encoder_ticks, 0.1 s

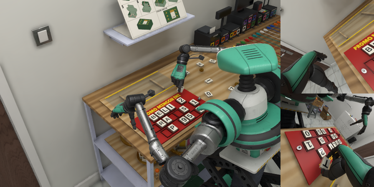R joints 101 33 -80 89 120 -81 -64, 484 -23 914, 1 0 -100, -48 88 0, 24, tips 15 20 124, 15 73 125, 6 45 63, -10 42 56, -22 42 51. L joints 104 108 -70 126 90 -71 20, 419 414 981, -1 1 -100, -100 0 1, 96, tips 15 12 123, 21 -106 124, 4 -106 125, -13 -107 122, -28 -104 102. Torso joints 163. Base. Camera -390 949 1898, 62 -48 -62, -64 -77 -5
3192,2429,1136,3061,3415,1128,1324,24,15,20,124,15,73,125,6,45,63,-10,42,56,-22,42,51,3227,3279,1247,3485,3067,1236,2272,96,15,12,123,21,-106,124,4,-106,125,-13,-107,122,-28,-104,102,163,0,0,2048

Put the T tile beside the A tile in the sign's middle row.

3196,2299,1128,3007,3443,1051,1208,9,16,35,121,16,58,122,6,45,63,-10,42,56,-22,42,51,3227,3280,1246,3485,3068,1237,2272,96,15,12,123,21,-106,124,4,-106,125,-13,-107,122,-28,-104,102,163,0,0,2048
